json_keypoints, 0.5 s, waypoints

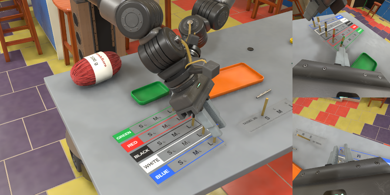R 813 -71 55, 54 39 -75, 58 -82 0, 19. L 655 -78 27, 60 -64 -49, -73 -68 0, 0. Camera 1177 -438 525, -70 37 -62, 47 88 -1
{"right": {"points": [748.0, -117.2, 144.7, 801.9, -54.9, 55.2, 824.6, -87.1, 55.2]}, "left": {"points": [583.7, -1.7, 85.2, 647.8, -85.1, 26.5, 662.4, -71.4, 26.5]}}

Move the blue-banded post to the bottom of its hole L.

{"right": {"points": [747.9, -118.0, 172.1, 801.6, -55.4, 82.6, 824.8, -88.3, 82.5]}, "left": {"points": [584.3, -1.2, 84.7, 647.8, -84.0, 24.5, 662.4, -70.3, 24.5]}}
